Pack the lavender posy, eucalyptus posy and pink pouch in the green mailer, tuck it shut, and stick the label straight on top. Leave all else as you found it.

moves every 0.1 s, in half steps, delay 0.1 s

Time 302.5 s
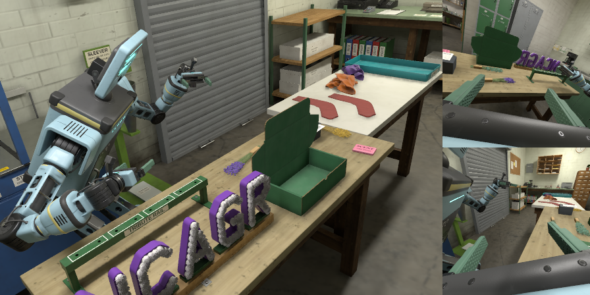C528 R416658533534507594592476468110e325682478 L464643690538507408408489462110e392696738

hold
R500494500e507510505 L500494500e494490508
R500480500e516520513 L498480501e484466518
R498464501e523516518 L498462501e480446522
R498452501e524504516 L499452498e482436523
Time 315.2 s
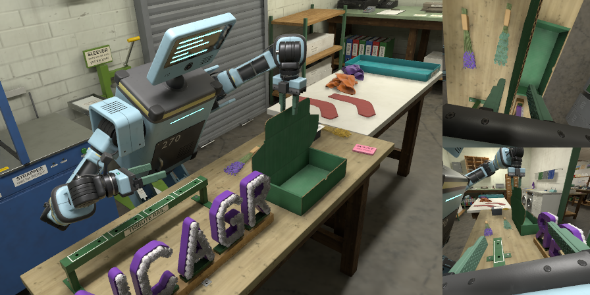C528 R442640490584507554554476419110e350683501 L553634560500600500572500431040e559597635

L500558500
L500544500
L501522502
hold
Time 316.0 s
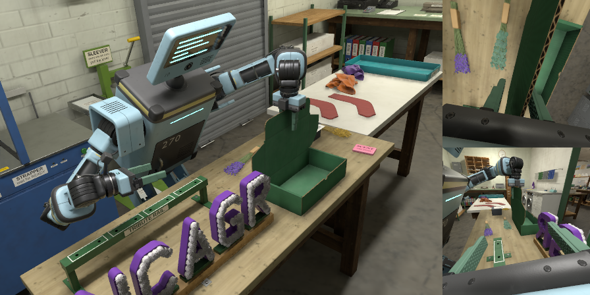C528 R442640490584507554554476419110e350683501 L553647560500600500572500431032e561603636

hold
hold
hold
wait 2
L501474502
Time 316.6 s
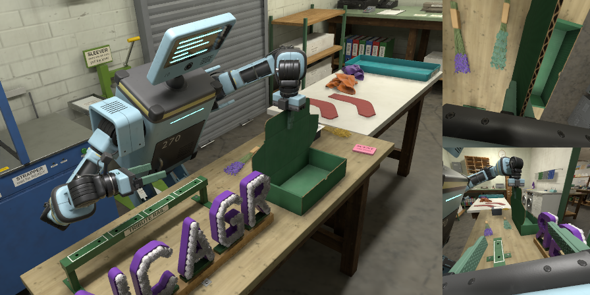C528 R442640490584507554554476419110e350683501 L553647560500600500572500431003e561603636

L504448502500502500500
L509444508500516500500
L518452516500528500500e495484512
L525466521500534500500e496488517
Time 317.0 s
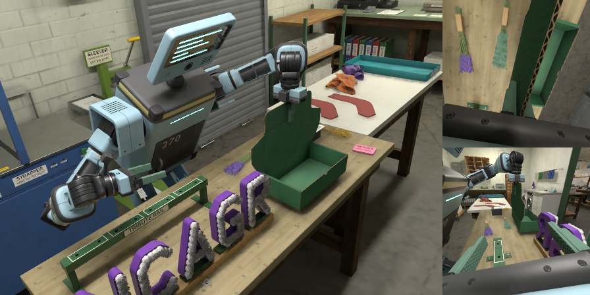C528 R442640490584507554554476419110e350683501 L554639561500600500569500427003e560601636

L528478521499536498500e500500516
L528490518499536498500e504510515
L528496515500536500500e503508513
L530498514500536500500
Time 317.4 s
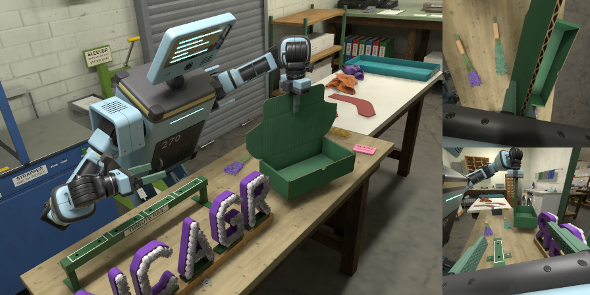C528 R442640490584507554554476419110e350683501 L560633565500600500546500411003e560600640

L530500514499536498500
L530498511499536498500
L532500510500536500500
L531500508499536498500
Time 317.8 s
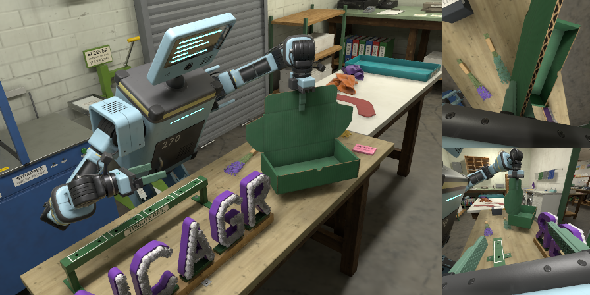C528 R442640490584507554554476419110e350683501 L566633568500600500520500402003e561602642

L531500506499536498500
L529498504499536498500
L531500503499536498500
L530500498500536500500
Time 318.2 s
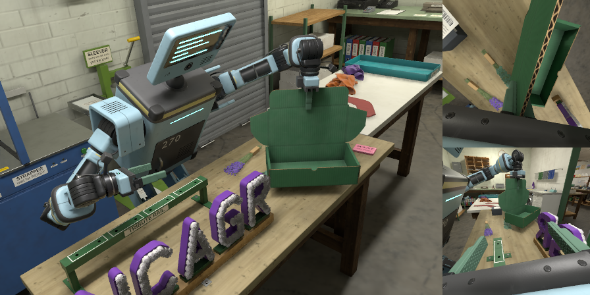C528 R442640490584507554554476419110e350683501 L573633570500600500492500400003e562604642

L527498495500536500500
L525498492499536498500
L524500491499536498500e500496487
L524500488500536500500e494484487
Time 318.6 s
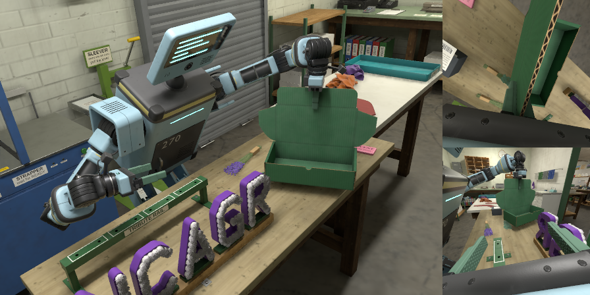C528 R442640490584507554554476419110e350683501 L579633569500600500468500405003e562605640

L522498486499536498500e494484484
L521500485499536498500e497494481
L520498483499536498500
L520498483500536500500
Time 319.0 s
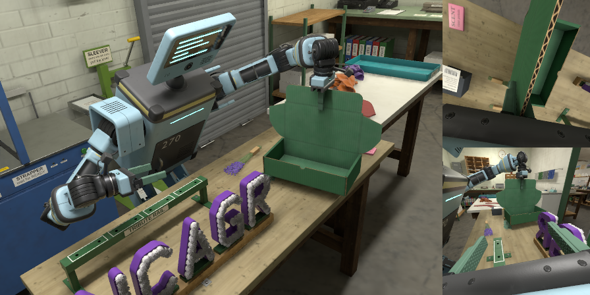C528 R442640490584507554554476419110e350683501 L585633566500600500440500420003e561603636

L519500482500536500500
L516500479499536498500
L513500478499538498500
L513498478500538500500
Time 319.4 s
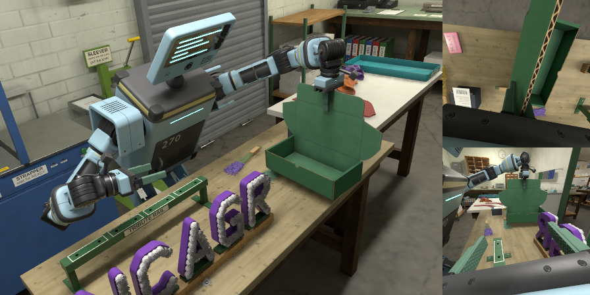C528 R442640490584507554554476419110e350683501 L588633563500600500422500437003e561603630

L512500477500536500500
L511500475500536500500
L509500477498536501500
L506498476497536500500
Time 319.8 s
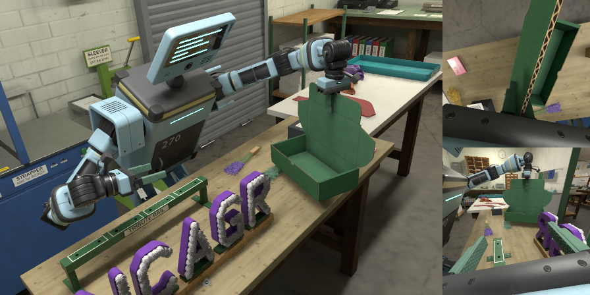C528 R442640490584507554554476419110e350683501 L591633557500600501406501466003e560603623

L505498475499536498500
L504498473500536500500
L501500473500536500500
L499500474500536500500
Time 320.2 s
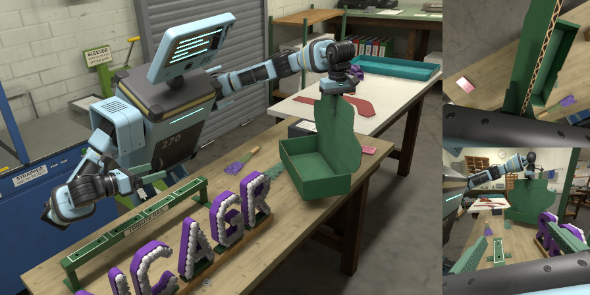C528 R442640490584507554554476419110e350683501 L593633552500600500400500493003e558604616

L498500476500536500500
L497500474500536500500
L494498474499536498500
L492498475500536500500
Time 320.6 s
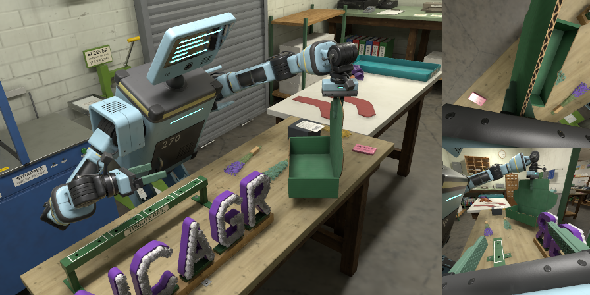C528 R442640490584507554554476419110e350683501 L592633546500600500402500521003e555604609

L491500476500536500500
L488506476500536500500
L486510478498536501500
L485516479498536501500
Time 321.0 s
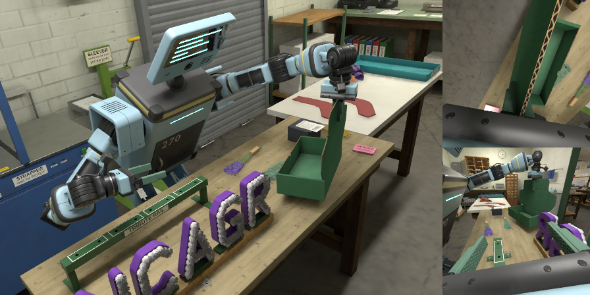C528 R442640490584507554554476419110e350683501 L590634540500600500412500548003e553604604

L486524480500534500500
L490536488500522500500
L496546495500510500500
L500546500
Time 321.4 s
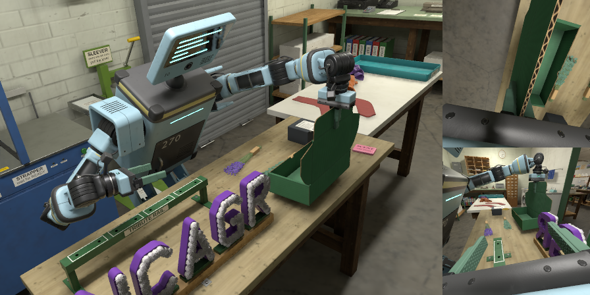C528 R442640490584507554554476419110e350683501 L587639536500600500426500567003e553607603

L500536500501500502537
L498520501
L498506501500500500500
L500500500
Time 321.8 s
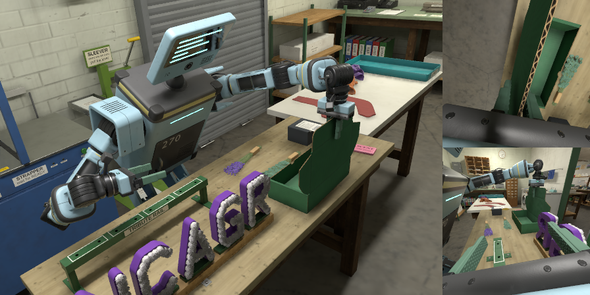C528 R442640490584507554554476419110e350683501 L587647536500600500427500568027e556611604

hold
hold
hold
hold
L500474500
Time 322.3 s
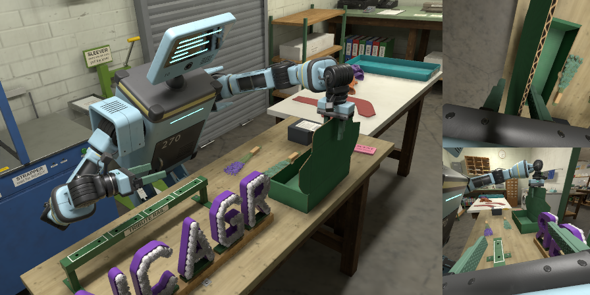C528 R442640490584507554554476419110e350683501 L587647536500600500427500568040e556611605

L500446500
L499424498
L500416503
L501414517497498503500
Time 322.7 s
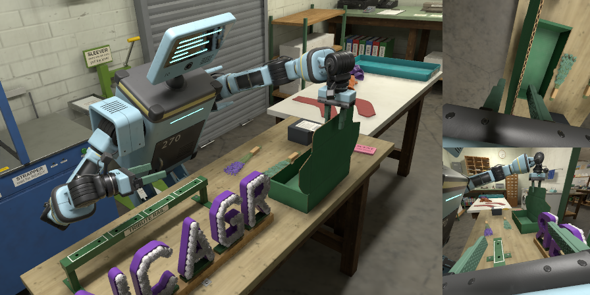C528 R442640490584507554554476419110e350683501 L587635536500600500427500568040e552606601

L502424537491496505500
L505450561486494509500
L504478580485492513500e550498612
L507508586483490514500
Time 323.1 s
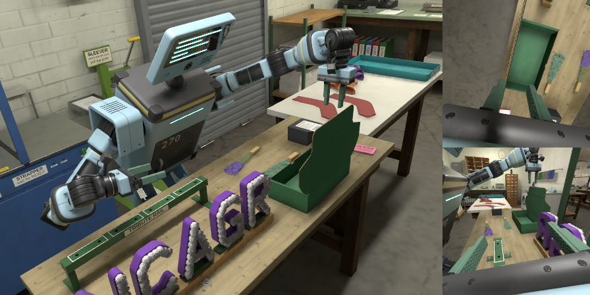C528 R442640490584507554554476419110e350683501 L588621546495600492425501566040e552599607

L504532586482490513500
L503552581483492511500
L503564576485492513500
L503570568486492512500
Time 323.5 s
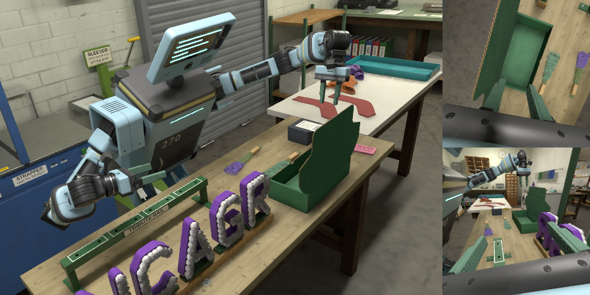C528 R442640490584507554554476419110e350683501 L589629564488597479420503560040e562606635

L503570563488494510500
L501558548489496509500
L503542534492496506500
L501524517
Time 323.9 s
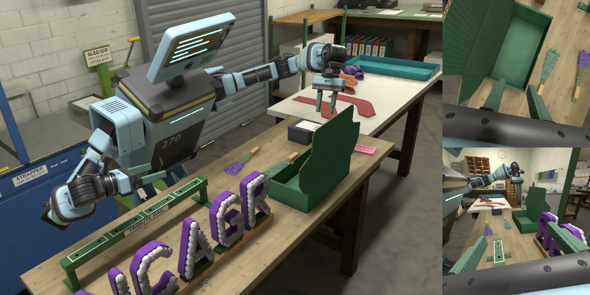C528 R442640490584507554554476419110e350683501 L589642576482594470417503556040e564618655

L500508506
hold
hold
L491484502494490502500
L480468504488480505500
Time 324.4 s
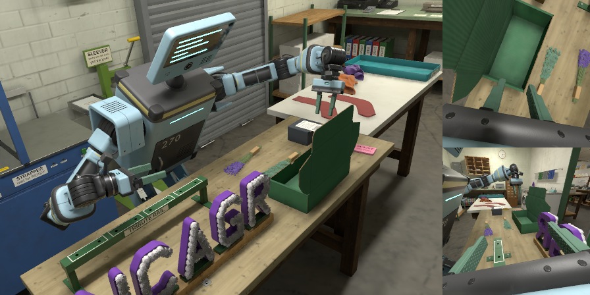C528 R442640490584507554554476419110e350683501 L589645578482593469417502556040e563620659

L474458506484476506500
L471454506482474507500
L471452506482472507500
L471452506482470507500
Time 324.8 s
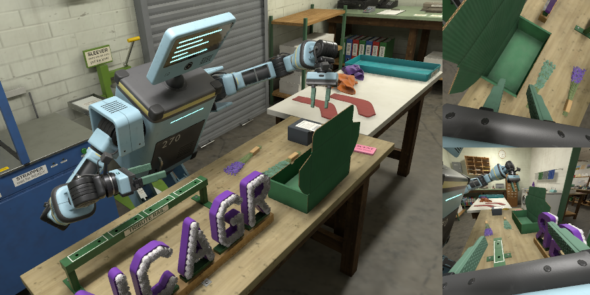C528 R442640490584507554554476419110e350683501 L584636579485588455408504540040e561620667

L468450506482470507500
L470450507482472507500
L471452506482472507500
L474452506482472507500
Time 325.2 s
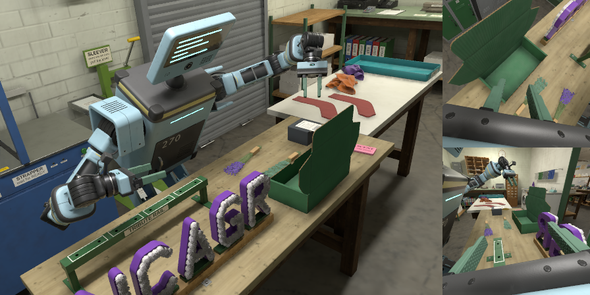C528 R442640490584507554554476419110e350683501 L578625581493580441402504517040e558620675

L477458506487476506500e485494526
L481468505488482505500
L490484503
L497496500498498501500
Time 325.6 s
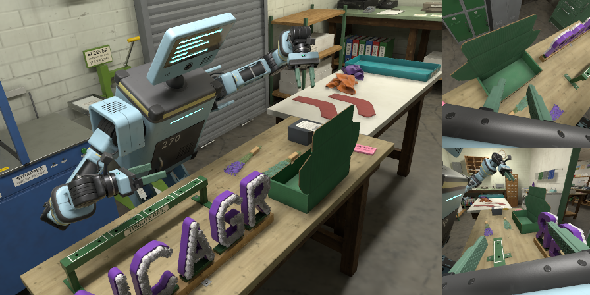C528 R442641490584507554554476419110e350683501 L572616582501573432400501499040e554619681

hold
hold
hold
R502500499
R506500498501502504500
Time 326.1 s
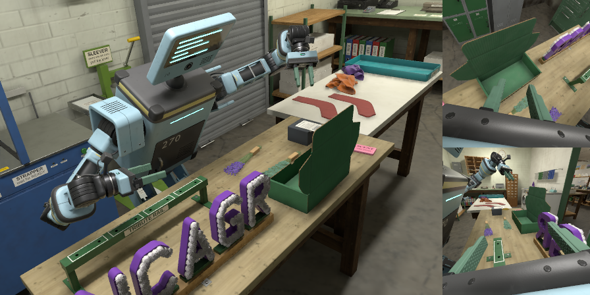C528 R442640490584507554554476419110e350683501 L572615582502572431400500498040e554619681

R512498493502504509500
R517496489503504513500
R522496486506506516500
R527496482507510520500e497460469
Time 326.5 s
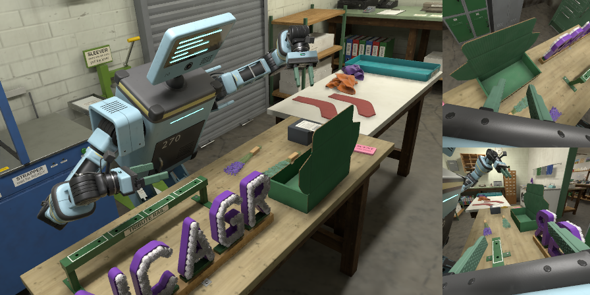C528 R444640489584511552554480418110e349679498 L572615582502572431400500498040e554619681

R530494477506514523500e497452466
R532494473506516526500e493440464
R534494469505520527500e493432464
R534494466505524527500e494426465
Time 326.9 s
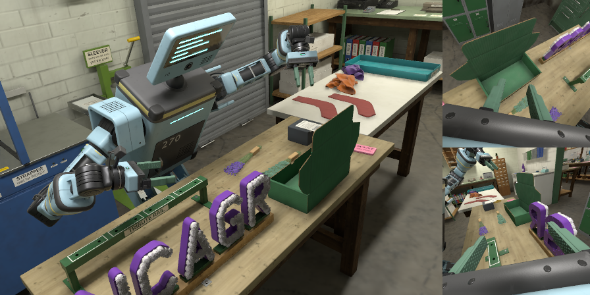C528 R451639484586524545548494413110e348668490 L572615582502572431400500498040e554619681

R533492462505526527500e494420468
R529490457505530525500
R525488453504534523500
R520486449502536522500
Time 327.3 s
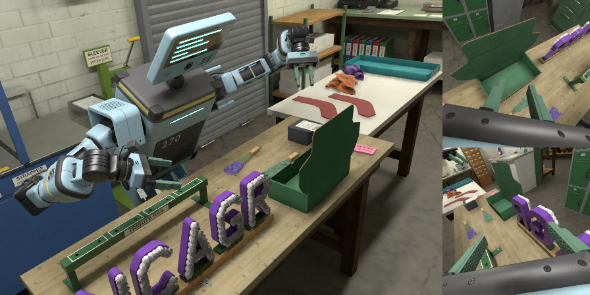C528 R458637475586541529530506405110e347650483 L572615582502572431400500498040e554619681

R515482446500538518500
R511478444497538515500
R505474444496538511500e496412508
R499470446496538508500e493414516
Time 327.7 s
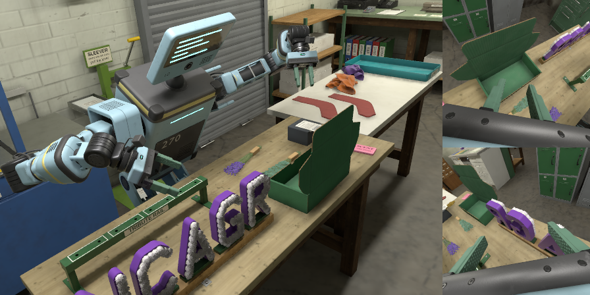C528 R462634464584554505501508400110e345628482 L572615582502572431400500498040e554619681

R492466447495536504500e497418521
R489466452494532502500e498424525
R487464456494530500500e499432527
R486466462494528500500e499440527
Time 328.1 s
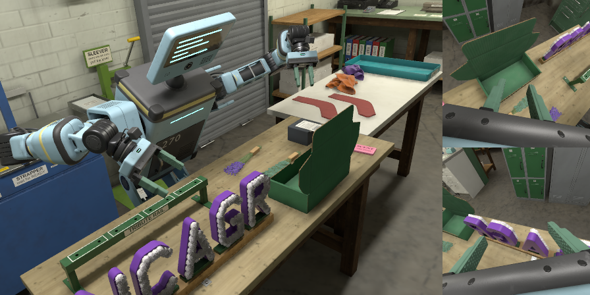C528 R461627452580557481474504404110e345609486 L572615582502572431400500498040e554619681

R486468468494522500500e501448526
R487472472495518497500e501458523
R488478479496514498500e500468518
R491482486496510498500e500476516
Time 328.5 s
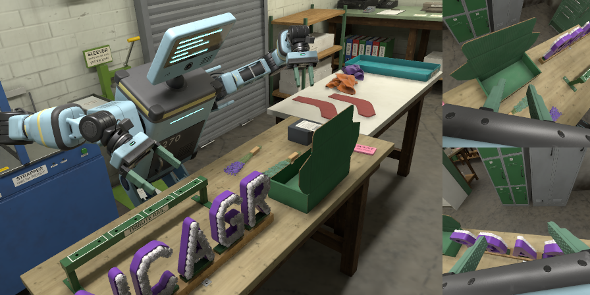C528 R458621445576556466458501409110e345598492 L572615582502572431400500498040e554619681

R496490493499506498500
R499496498
hold
hold
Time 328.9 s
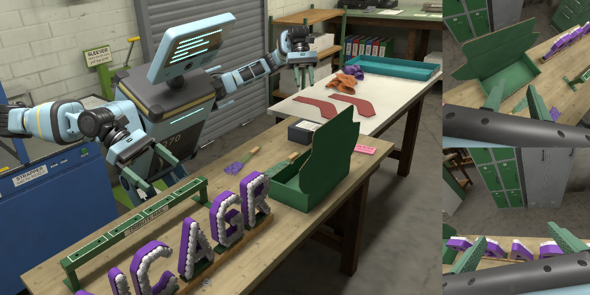C528 R456617442574554460452500412110e345595494 L572615582502572431400500498040e554619681

hold
B500501500
B500504500
B500509500
B499514500
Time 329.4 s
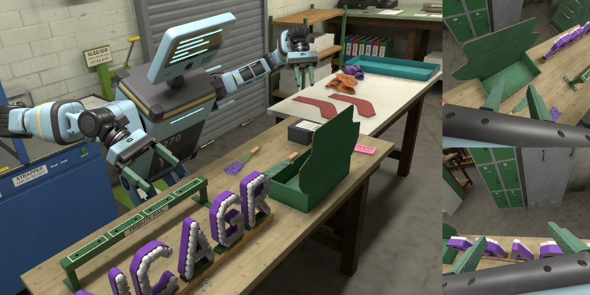C528 R457617443574554460452501412110e345595495 L573615582502573431400500498040e555619682

B499519501
B499524501
B500528500
B500530500
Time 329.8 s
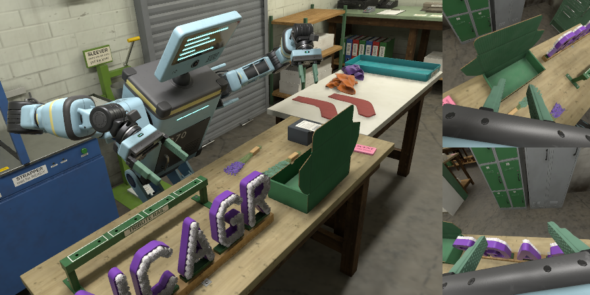C528 R463617450574554460453501412110e350595500 L579615590502573431400500498040e560619688

B499532501
B499534501
B499536500
B499537500
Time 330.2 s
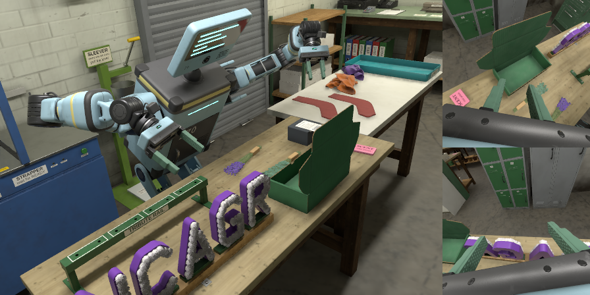C528 R473617461574554460453500412110e360595511 L588615601502573431400500497040e569619699

B499536501
B499534501
B499533500
B499530500
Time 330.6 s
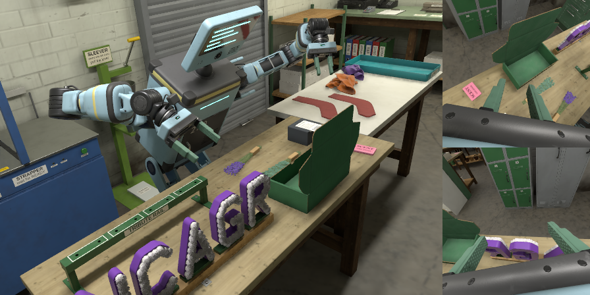C528 R484617473574554460453500412110e371595523 L599615613502572431400500497040e580619711

B500527501
B500524501
B500520500
B499515500
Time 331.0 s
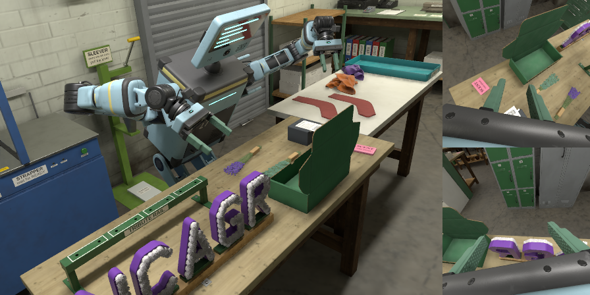C528 R492617482574554461453500412110e379595532 L607615622502572431400500497040e588619721

B499510500
hold
hold
R499502496
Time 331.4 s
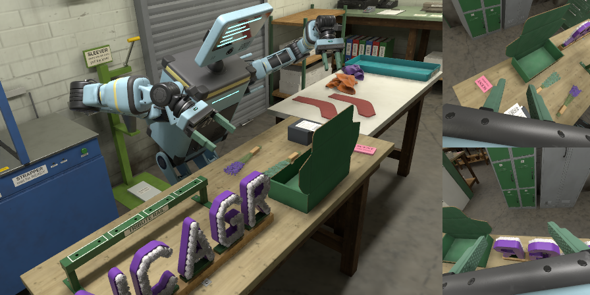C528 R495617485574554460453500412110e382595536 L609615625502572431400500497040e591619724

hold
hold
hold
hold
